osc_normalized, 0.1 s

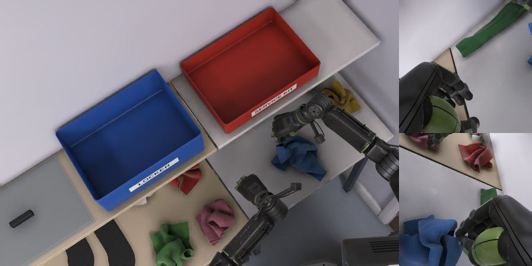R 571 -161 102, 0 0 -100, 40 92 0, 0, tips 15 49 121, 22 57 126, 4 51 123, -12 50 121, -28 52 110. L 481 30 102, 10 0 -100, -100 0 -10, 26, tips 15 -27 124, 21 -67 125, 4 -67 125, -13 -68 122, -27 -70 109. Base. Camera 51 321 1932, 36 -13 -92, -55 -83 -10

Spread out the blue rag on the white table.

[-0.004, -0.031, 0.035, 0.000, -0.007, -0.100, 1.00, 0.000, 0.000, 0.000, 0.000, 0.000, 0.000, 0.000, 0.000, 0.000, 0.000, 0.000, 0.000, 0.000, 0.000, 0.000, 0.000, 0.000, 0.000, 0.000, 0.000, 0.000, 0.46, 0.000, 0.000, 0.000, 0.000, 0.000, 0.000, 0.000, 0.000, 0.000, 0.000, 0.000, 0.000, 0.000, 0.000, 0.000, 0.000, 0.000, 0.000]
